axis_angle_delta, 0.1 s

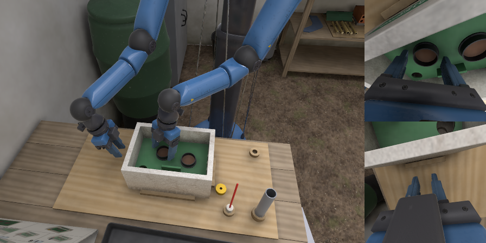R 591 -244 98, -7 30 -95, 97 24 0, 28. L 534 -88 104, 23 -8 -97, 35 94 0, 72. Base. Camera 968 183 850, -60 -26 -76, -38 93 -2

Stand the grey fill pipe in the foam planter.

right position: 0.0 0.0 0.0
left position: -0.2 0.4 2.5; rotation: -0.33 0.02 0.94 2.1
base: 0.0 0.0 0.0
